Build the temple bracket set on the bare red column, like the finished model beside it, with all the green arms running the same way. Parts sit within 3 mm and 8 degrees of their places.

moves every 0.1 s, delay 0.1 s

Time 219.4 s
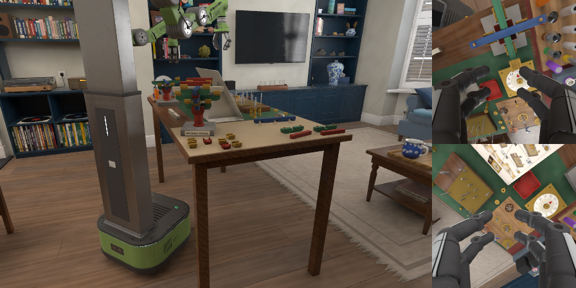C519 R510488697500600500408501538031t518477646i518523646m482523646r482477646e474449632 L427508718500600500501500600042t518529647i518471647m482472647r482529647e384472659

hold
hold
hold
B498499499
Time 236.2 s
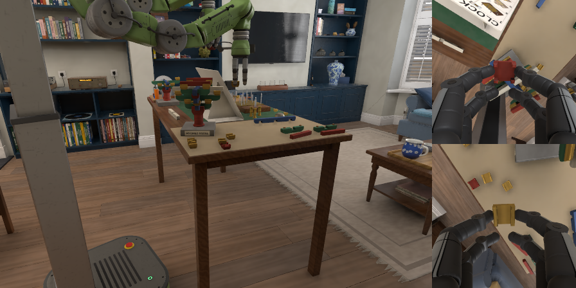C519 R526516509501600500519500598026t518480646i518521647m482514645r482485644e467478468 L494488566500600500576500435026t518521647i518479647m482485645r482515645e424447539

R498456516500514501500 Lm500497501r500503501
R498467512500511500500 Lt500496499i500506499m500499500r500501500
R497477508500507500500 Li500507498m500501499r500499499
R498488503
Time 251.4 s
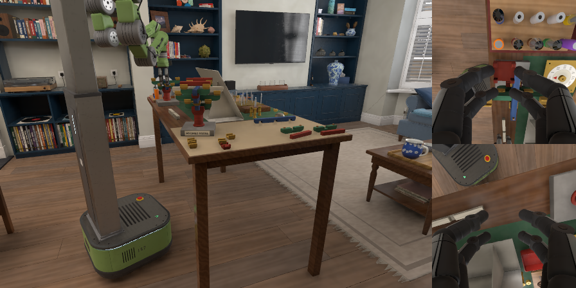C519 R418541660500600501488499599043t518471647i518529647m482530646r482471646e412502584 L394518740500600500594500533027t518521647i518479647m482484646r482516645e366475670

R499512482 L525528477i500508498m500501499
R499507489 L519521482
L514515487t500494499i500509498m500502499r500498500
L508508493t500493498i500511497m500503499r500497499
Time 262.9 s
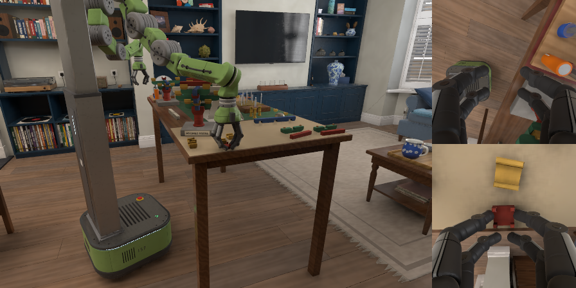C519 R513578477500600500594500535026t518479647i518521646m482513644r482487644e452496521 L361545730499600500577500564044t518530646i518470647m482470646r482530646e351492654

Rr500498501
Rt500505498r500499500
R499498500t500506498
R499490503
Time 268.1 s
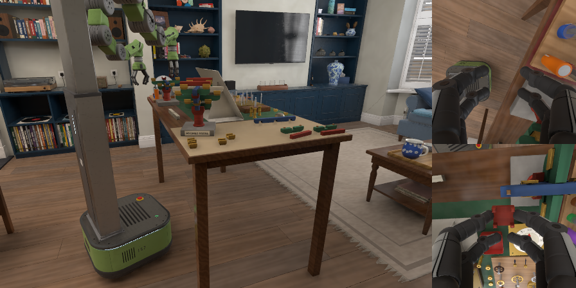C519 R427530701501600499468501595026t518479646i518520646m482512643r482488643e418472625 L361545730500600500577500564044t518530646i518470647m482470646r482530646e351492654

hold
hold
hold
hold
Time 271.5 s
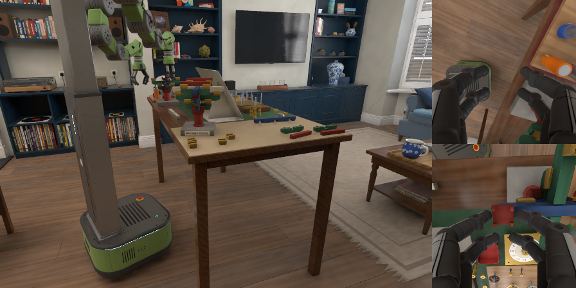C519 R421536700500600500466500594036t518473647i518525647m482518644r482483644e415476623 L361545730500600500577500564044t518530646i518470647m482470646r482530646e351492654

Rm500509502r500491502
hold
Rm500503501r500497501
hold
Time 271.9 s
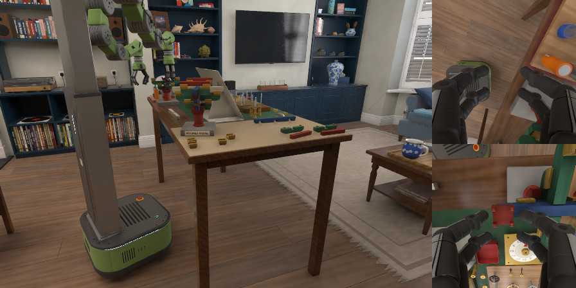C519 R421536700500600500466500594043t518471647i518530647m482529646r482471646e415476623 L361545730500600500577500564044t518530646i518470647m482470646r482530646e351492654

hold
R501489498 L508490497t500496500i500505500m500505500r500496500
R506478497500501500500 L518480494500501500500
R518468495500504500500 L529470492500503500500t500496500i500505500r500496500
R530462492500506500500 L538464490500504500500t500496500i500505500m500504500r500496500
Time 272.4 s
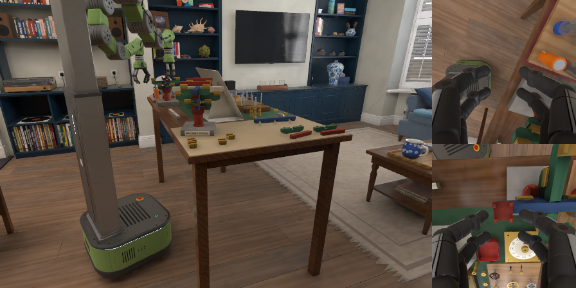C519 R423530700500600500467500595043t518471647i518530647m482529647r482471647e417475623 L366540729500600500578500563037t518527646i518474647m482474646r482527646e352490653

R540460490500508500500 L544463488500503500500t500496500m500504500r500496500
R546463489499509500500 L547466486500503500500t500498500i500503500
R550463489499509500500 L550473483500503499500t500495499i500509498m500509498r500492498
R551464489499510500500 L552481479500502499500t500499500i500501500m500501500r500499500
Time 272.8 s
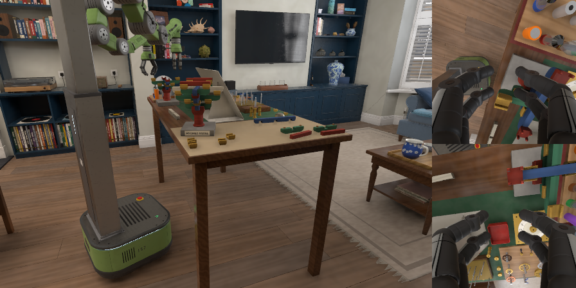C519 R440513696500600500479500598043t518471647i518530647m482529647r482471647e426469622 L385525723499600501581500559029t518523646i518478647m482478646r482523646e358483653

R551465489500510500500 L553489474499502499500t500496499i500506498m500505499r500495499
R550466489500510500500 L552494471t500501501i500496501m500496501r500502501
R551467488500510500500 L550499466500501499500m500497501r500502501
R551466488500510499500e516483501 L547503462500502499500e512501490
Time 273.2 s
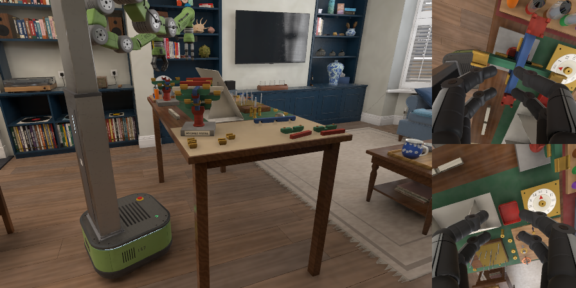C519 R462499691499600500494500600043t518471647i518530647m482529647r482471647e438458622 L407521711500600500582500557024t518521646i518482646m482481646r482520646e365482651

R551467488499510499500 L542507457500502500500
R550467489499510500500 L537509454500502500500
R545470489500509500500 L531514452499503499500
R537475490501507500500 L526521449499503499500
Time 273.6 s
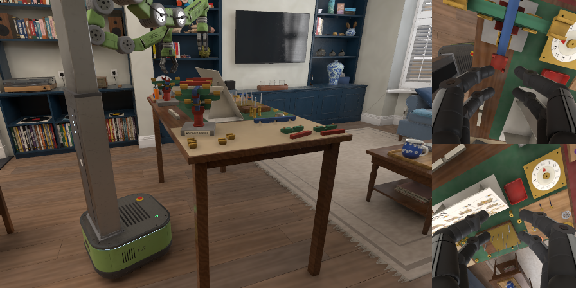C519 R482487687499600499507501600043t518471647i518530647m482529647r482471647e447449623 L423524695499600501584500555028t518522647i518478647m482478647r482522647e367484646

R527481492500505499500e514465497 L519527449500504499500
R517487494500504499500e509469496 L512532451500504499500e496513490
R508493496 L507536452499504499500
L504538453499504499500
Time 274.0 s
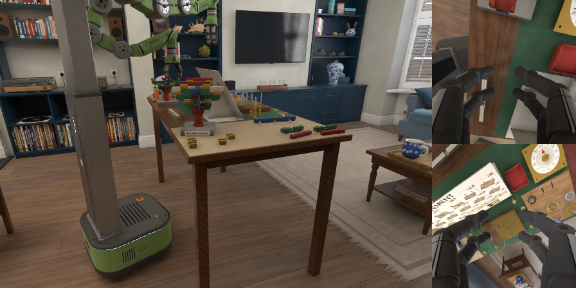C519 R496478683499600499516501599043t518471647i518530647m482529647r482471647e455435621 L432537670499600501587500549028t518522647i518478647m482478647r482522647e363493636

L504537455500504499500
L504537456500504499500
L504535457499504499500
L503533459499504500500
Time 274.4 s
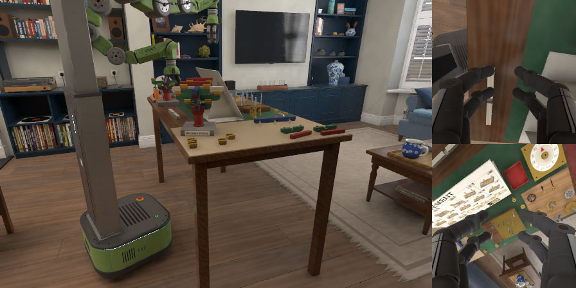C519 R496478683500600499516501599043t518471647i518530647m482529647r482471647e455435621 L433554651500600501590500544028t518522647i518478647m482478647r482522647e358500631

L503530462499504500500
L503526467500503499500
L502520475500502499500
L501513483499502499500
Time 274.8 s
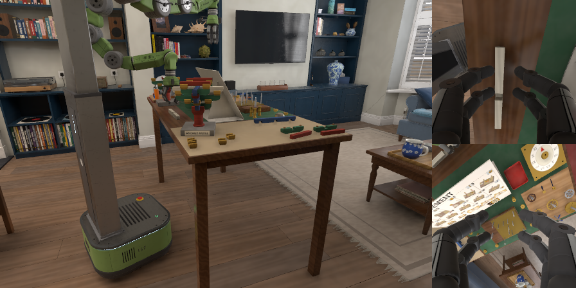C519 R496478683500600500516501599043t518471647i518530647m482529647r482471647e455435621 L433566635500600501592500539028t518522647i518478647m482478647r482522647e357504629

L500506491
hold
hold
L499500499
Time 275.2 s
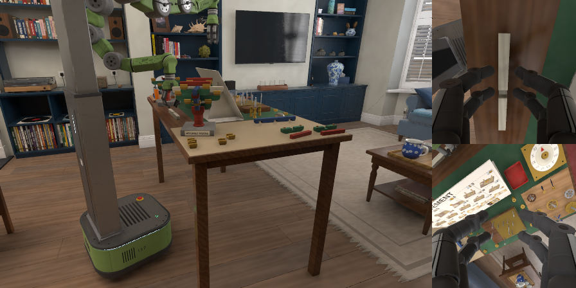C519 R496478683500600500516500599043t518471647i518530647m482529647r482471647e455435621 L434569632500600500592500538028t518522647i518478647m482478647r482522647e356505629

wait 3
R498499498
R497499498
hold
hold
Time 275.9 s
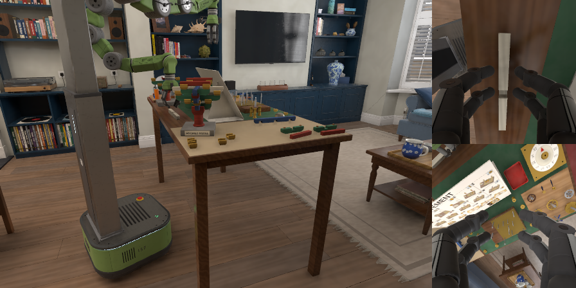C519 R495478683500600500516500599043t518471647i518530647m482529647r482471647e454435621 L434569632500600500592500538028t518522647i518478647m482478647r482522647e356505629

hold
L503502492
L506505485
L508507481
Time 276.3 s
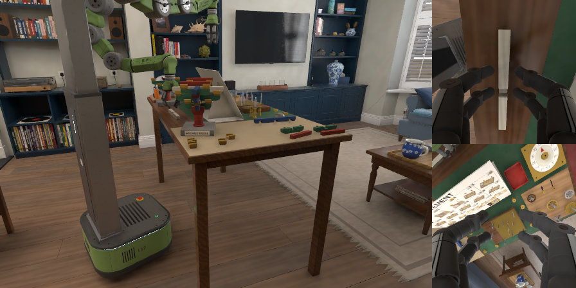C519 R495478683500600500516501599043t518471647i518530647m482529647r482471647e454435621 L435570629500600500592500538028t518522647i518478647m482478647r482522647e358505629

L507508481
L506509484500500500500
L504510488
L502510493
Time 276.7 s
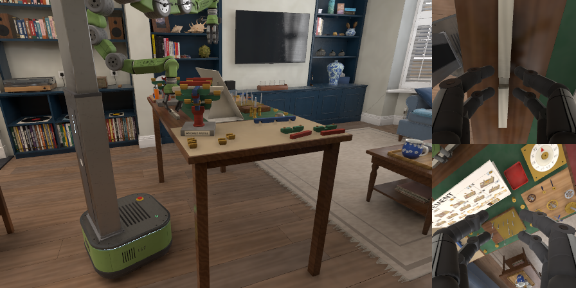C519 R495478683500600500516500599043t518471647i518530647m482529647r482471647e454435621 L438574622500600500592500538028t518522647i518478647m482478647r482522647e361506628

L500509497
hold
hold
hold
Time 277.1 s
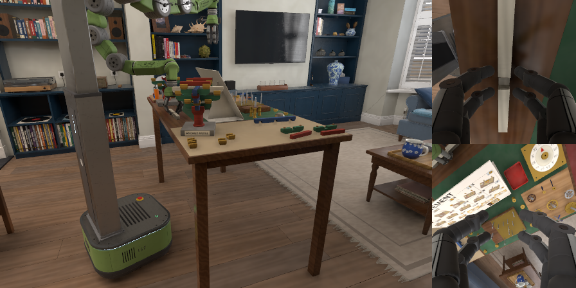C519 R495478683500600500516500599043t518471647i518530647m482529647r482471647e454435621 L438576622500600500592500538028t518522647i518478647m482478647r482522647e361506628

Lt500497500i500503500m500503500r500497500
Lt500495500i500505500m500505500r500495500
Lt500495500
Lt500495500i500505500m500505500r500495500
Lt500499500i500501500m500501500r500499500
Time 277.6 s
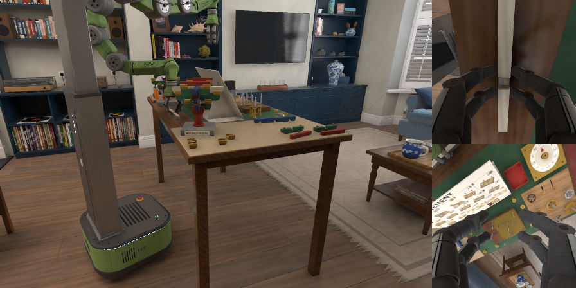C519 R495478683500600500516500599043t518471647i518530647m482529647r482471647e454435621 L438576622500600500592500538017t518516647i518483647m482483647r482517647e361506628

Lt500496498i500506498m500506498r500494498
Lt500492497i500512496m500511496r500489496
L500500499t500489496i500515494m500515494r500485494
hold
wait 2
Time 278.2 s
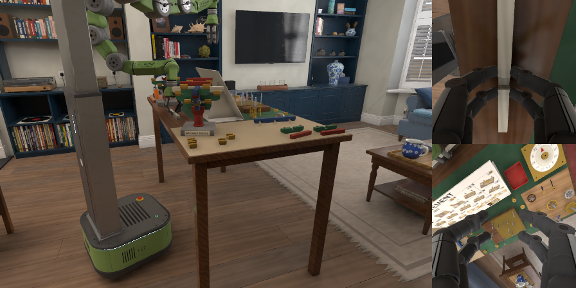C519 R495478683500600500516500599043t518471647i518530647m482529647r482471647e454435621 L438577622500600500592500538013t518514646i518485646m482485646r482515646e361506628

Re501498500 L499490503500498500500e500506501
L498479507500496500500
L497469518500491500500
L496463530500485500500
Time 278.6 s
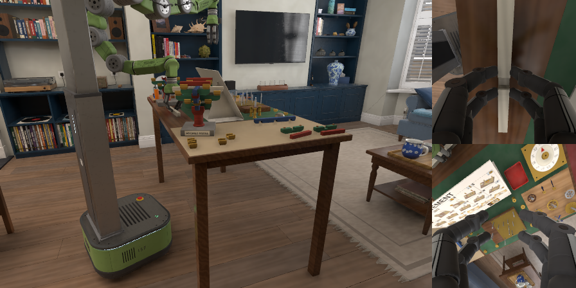C519 R495478683500600500516500599043t518471647i518530647m482529647r482471647e454435621 L438569626500600500590500545013t518514646i518485646m482485646r482515646e360507628

L494462539500481501500
L494461544501478501500
L494461547501477501500
L493461548501476501500
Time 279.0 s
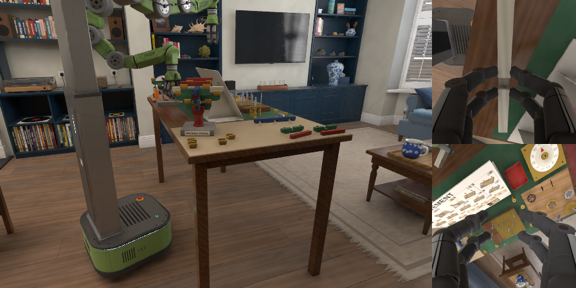C519 R495478683500600500516500599043t518471647i518530647m482529647r482471647e454435621 L436552644500600500572500570013t518514646i518485646m482485646r482515646e361503631

L493461548501476500500
L493462549501476500500
L492463549500476501500
L492463549500475501500
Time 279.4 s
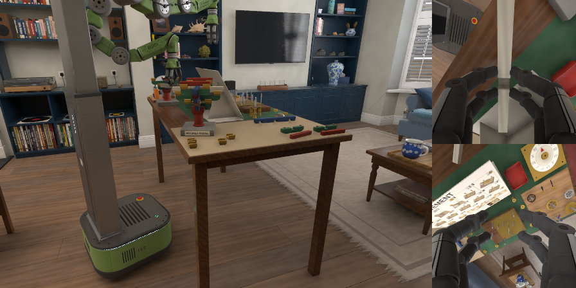C519 R495478683500600500516500599043t518471647i518530647m482529647r482471647e454435621 L434536665500600500543500590013t518514646i518485646m482485646r482515646e366496637

L490464550501475501500
L486467550501476501500
L479474550501476500500
L472482550501476500500
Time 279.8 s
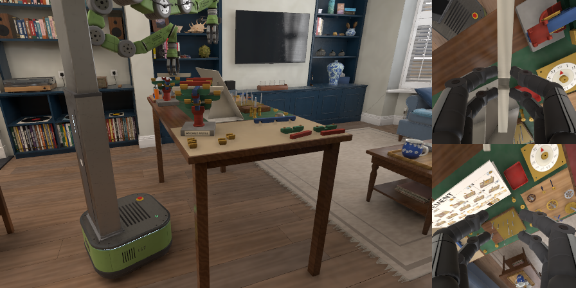C519 R495478683500600500516500599043t518471647i518530647m482529647r482471647e454435621 L429523688500600500507500600013t518514646i518485646m482485646r482515646e370487645

L467493549501478500500
L466501547501481500500
L468507542501484501500
L473508534500486501500
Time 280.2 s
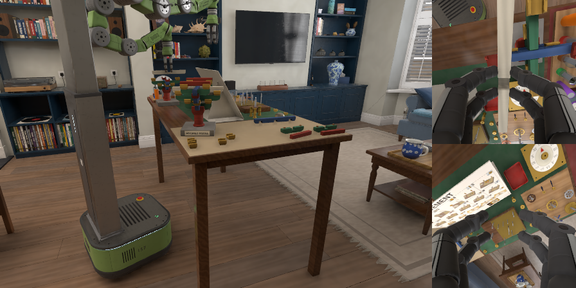C519 R495478683500600500516500599043t518471647i518530647m482529647r482471647e454435621 L416522709500600500478500597013t518514646i518485646m482485646r482515646e369486654

L480507524501490500500
L486505516501494500500
L493502507501497500500
hold
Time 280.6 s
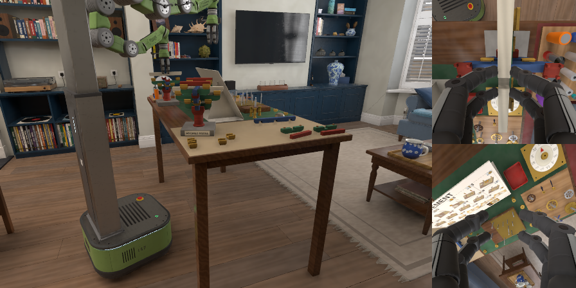C519 R495478684500600500516501599043t518471647i518530647m482529647r482471647e454435621 L410525718500600500467500594013t518514646i518485646m482485646r482515646e368488658

hold
hold
hold
hold
L500499498
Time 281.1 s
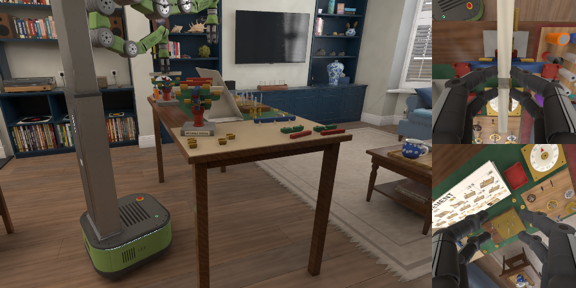C519 R495478683500600499516501599043t518471647i518530647m482529647r482471647e454435621 L410525718500600500467500594013t518514646i518485646m482485646r482515646e368488658

L501498497
hold
hold
hold
L498504500
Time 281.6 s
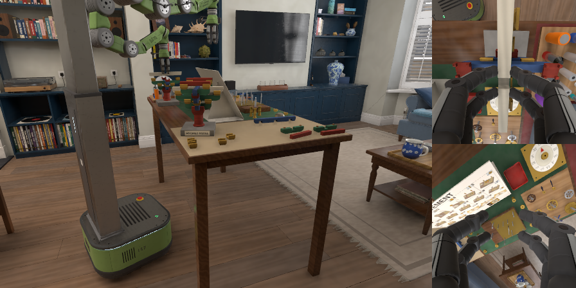C519 R495478683500600499516501599043t518471647i518530647m482529647r482471647e454435621 L410525717500600500467500594013t518514646i518485646m482485646r482515646e368488658

L498508502500499501500
L498509502
L499507501e501500502
L499505499500500500500
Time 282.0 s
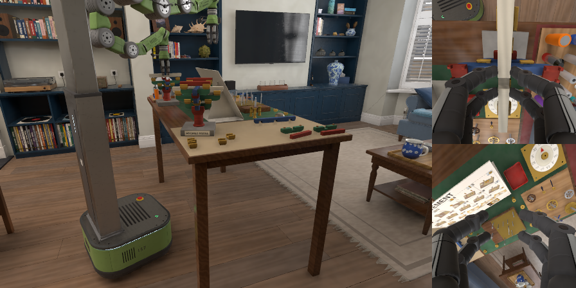C519 R495478684500600499516501599043t518471647i518530647m482529647r482471647e454435621 L410529719499600500466500594013t518514646i518485646m482485646r482515646e368490658

L499504498
L500502498
hold
L500499498
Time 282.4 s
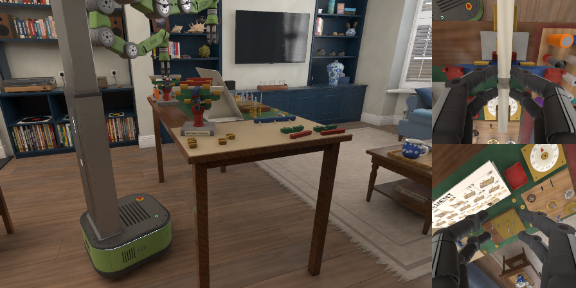C519 R495478683500600500516501599043t518471647i518530647m482529647r482471647e454435621 L410530719499600500466500594013t518514646i518485646m482485646r482515646e368490658

hold
Lt500493497i500511496m500510496r500490496
Lt500498499i500504499m500503499r500497499
Lt500501500i500499500m500499500r500501500
Lt500501500m500499500r500501500
Lt500502500i500498500m500498500r500502500
Lt500502500i500498500m500498500r500502500
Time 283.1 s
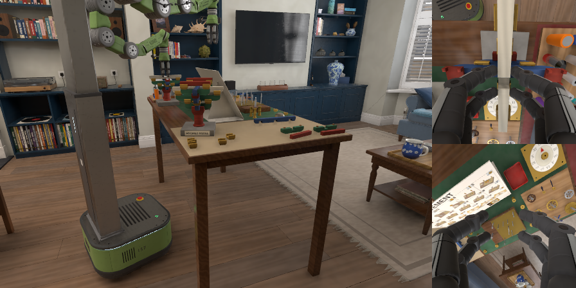C519 R495478683500600499516501599043t518471647i518530647m482529647r482471647e454435621 L409530719499600500466500594017t518516646i518483646m482483646r482517646e368490658

Lt500506500i500494500m500494500r500506500
Lt500506500i500494500
Lm500495500r500505500
hold
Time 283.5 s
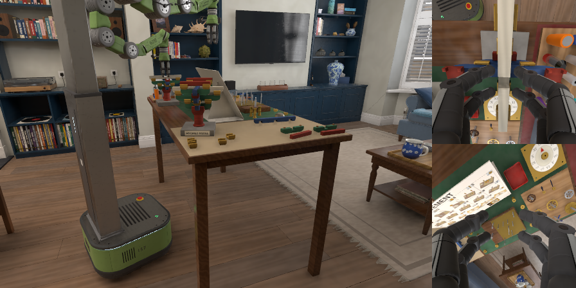C519 R495478683500600499516501599043t518471647i518530647m482529647r482471647e454435621 L409530719499600500466500594029t518523646i518478646m482478646r482522646e368490658

hold
hold
L500491498
L500480499500499500500
L502468500500497499500
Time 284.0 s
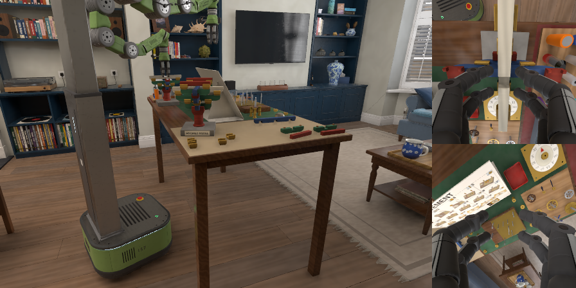C519 R495478684500600499516501599043t518471647i518530647m482529647r482471647e454435621 L410528719499600500466500594030t518523646i518477646m482477646r482523646e368488658

L504461500500494499500t500499500i500501500m500501500r500499500
L507462501500489500500t500497499i500505499m500504499r500496499
L510467502500486500500t500499500i500501500m500501500r500499500
L509477502500487500500t500497499i500505499m500504499r500496499
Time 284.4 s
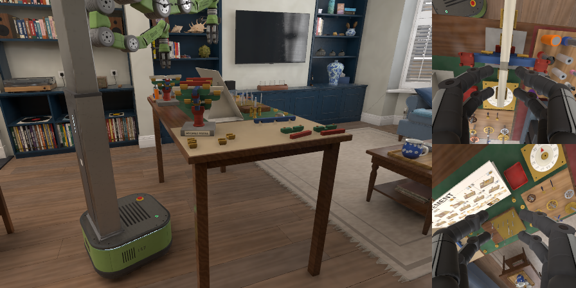C519 R495478683500600499516501599043t518471647i518530647m482529647r482471647e454435621 L412513719500600500455500589027t518521646i518479646m482479646r482521646e370476661

L507486501500490500500t500501501i500498501m500499501r500501501
L504493500500494500500
hold
Li500499500
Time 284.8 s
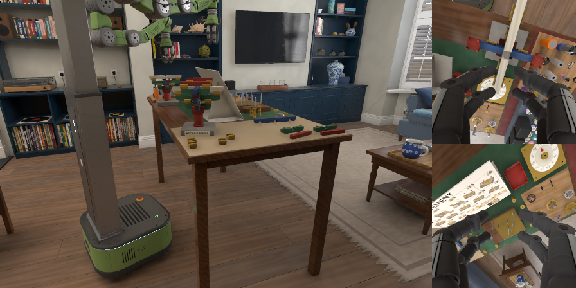C519 R495478684500600499516501599043t518471647i518530647m482529647r482471647e454435621 L415508720500600500444500583028t518522647i518479647m482479647r482521647e372473662

hold
hold
B499497500
B496492501
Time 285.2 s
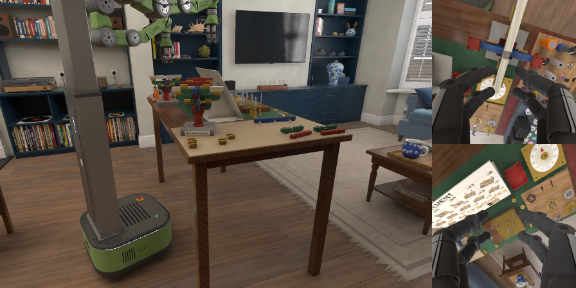C519 R495478683500600499516501599043t518471647i518530647m482529647r482471647e454435620 L415508720500600500444500583028t518522647i518478647m482478647r482522647e372473662

B493487502
B490482503
B487477503
B484472504
